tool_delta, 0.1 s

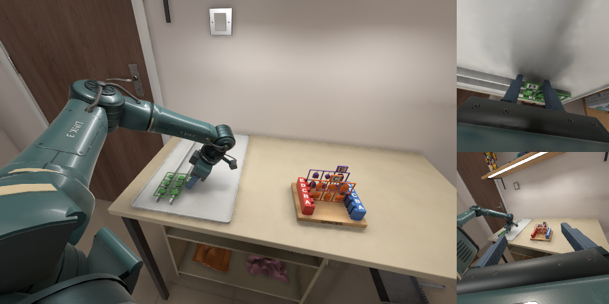R 392 139 -55, -26 7 96, 97 -1 26, 110. L -126 461 492, -53 84 8, -15 0 -99, 41. Base. Head 35 35. Camera 482, 0 57 82, 100 0 0

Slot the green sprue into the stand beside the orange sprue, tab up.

R500500500 L500500500500500500484 B500500500 E499500
